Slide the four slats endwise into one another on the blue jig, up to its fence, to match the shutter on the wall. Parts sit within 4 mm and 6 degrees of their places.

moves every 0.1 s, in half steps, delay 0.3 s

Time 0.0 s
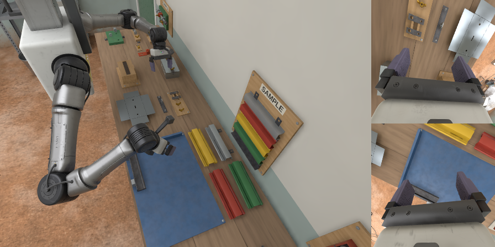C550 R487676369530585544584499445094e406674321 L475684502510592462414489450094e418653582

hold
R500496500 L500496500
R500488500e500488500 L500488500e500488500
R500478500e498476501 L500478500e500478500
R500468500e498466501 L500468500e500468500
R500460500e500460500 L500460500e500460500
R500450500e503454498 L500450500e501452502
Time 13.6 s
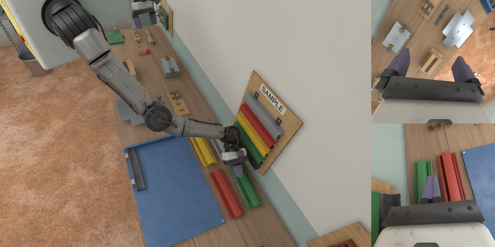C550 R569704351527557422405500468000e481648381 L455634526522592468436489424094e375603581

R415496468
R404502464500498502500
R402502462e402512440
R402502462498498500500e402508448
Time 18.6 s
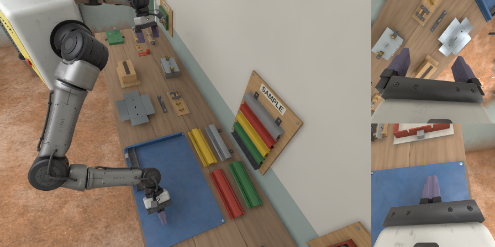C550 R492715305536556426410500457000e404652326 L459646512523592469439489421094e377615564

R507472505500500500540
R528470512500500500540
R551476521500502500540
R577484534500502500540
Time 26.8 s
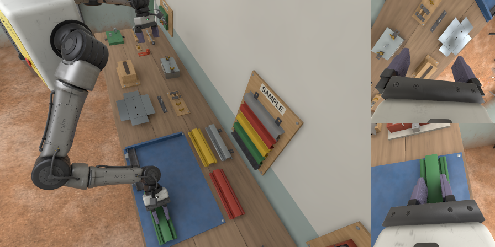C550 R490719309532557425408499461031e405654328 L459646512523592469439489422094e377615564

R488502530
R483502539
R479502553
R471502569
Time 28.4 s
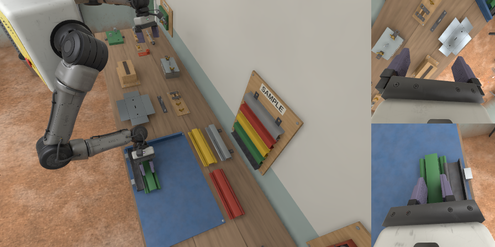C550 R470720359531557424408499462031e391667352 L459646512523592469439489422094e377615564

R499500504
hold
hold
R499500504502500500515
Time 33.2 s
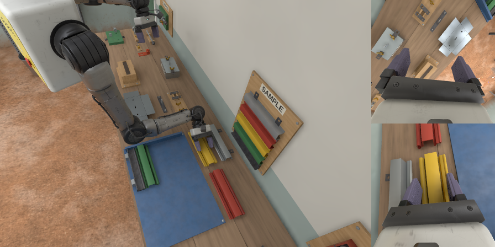C550 R537722395529559425407499463056e452683391 L459646512523592469439489422094e377615564

R500500500500500500460
R500500500500500500463
hold
hold
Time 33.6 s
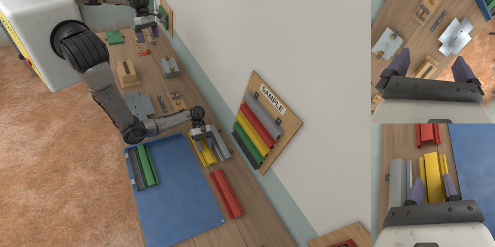C550 R537722394529560425407499463037e451683391 L459646512523592469439489422094e377615564

R500498500
R500486500
R500470500
R502448498
R499434494
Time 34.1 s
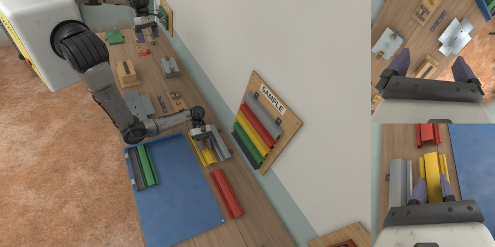C550 R537722394529560425407499463031e451683391 L459646512523592469439489422094e377615564

R491444477
R482464456
R472484431
R466494414
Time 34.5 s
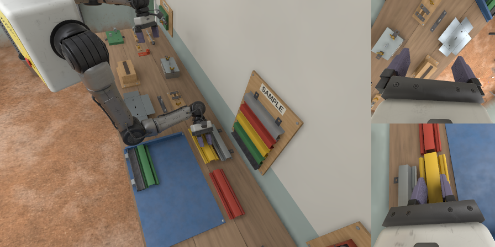C550 R536712394529560425407499463031e451683389 L459646512523592469439489422094e377615564

R461500406
R461500406e445494439
R461500406
R461502406
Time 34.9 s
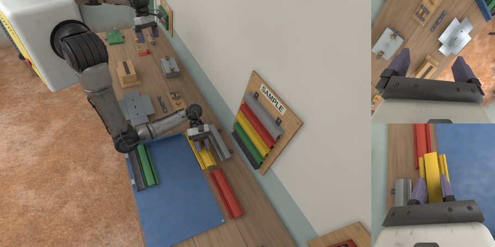C550 R531707380529560425407499463031e444683378 L459646512523592469439489422094e377615564

R461500404
R461500404
R461500406
R459500405
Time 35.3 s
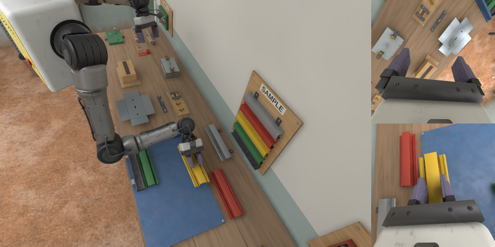C550 R522707360529560425407500463031e432681365 L459646512523592469439489422094e377615564

R459500405
R461502406
R464508414
R468518426e464478475
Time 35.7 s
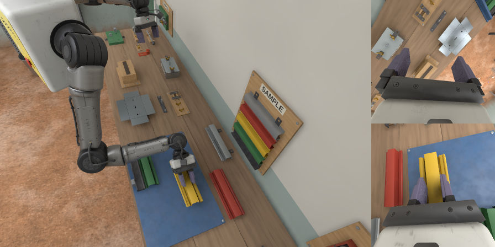C550 R513707339529560425407500463031e421675352 L459646512523592469439489422094e377615564

R477536447e479490491
R488548471e492500503
R497544490
R498532500
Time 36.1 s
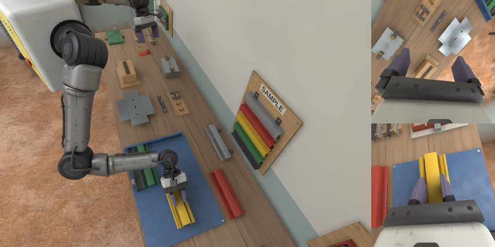C550 R505710320529559425407500463031e412669343 L459646512523592469439489422094e377615564

R498518502
R500506500
hold
hold
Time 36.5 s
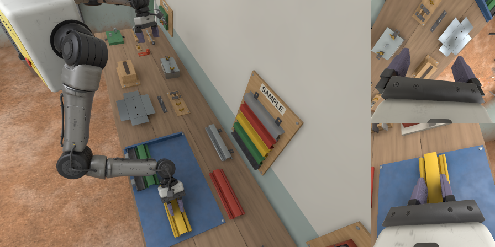C550 R504719316529559425407499463031e412670344 L459646512523592469439489422094e377615564

hold
R497504508
R494506517
R493506523
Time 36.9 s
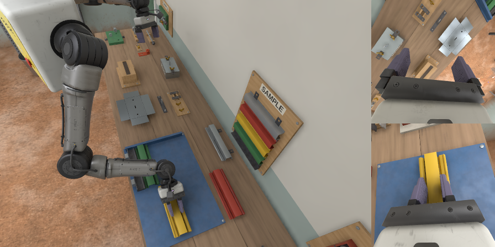C550 R504720316529559425407500463031e412670344 L459646512523592469439489422094e377615564

R491502525
R488502530502500502500
R483502539
R477502554
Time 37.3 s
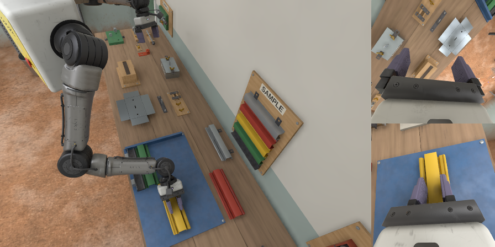C550 R503720319529559425407500463031e411671346 L459646512523592469439489422094e377615564

R471502569
R468502577
R468502579
R470500579
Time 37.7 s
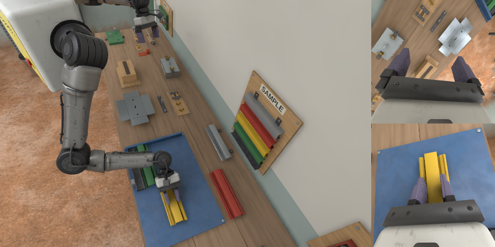C550 R499720329529560425407499463031e408672350 L459646512523592469439489422094e377615564

R468500579
R468500577
R470500575
R472500575e477506550
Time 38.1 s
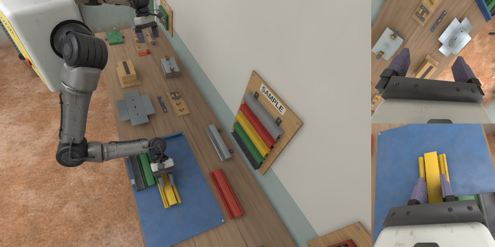C550 R492720346529560425407499463031e402674358 L459646512523592469439489422094e377615564

R473500568
R479500551
R487498534
R491498523
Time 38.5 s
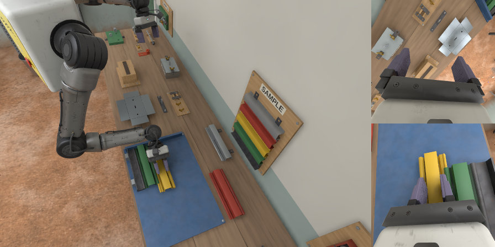C550 R485720363529560425407499463031e397676368 L459646512523592469439489422094e377615564

R494500517
R495500511
hold
hold
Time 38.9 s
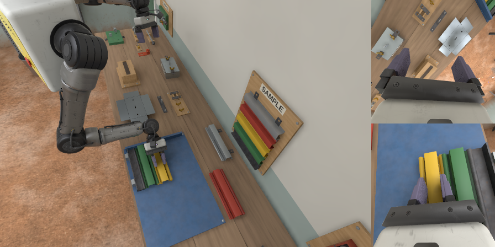C550 R482720370529560425407499463031e395676373 L459646512523592469439489422094e377614564

hold
R499500504502500500515
hold
hold
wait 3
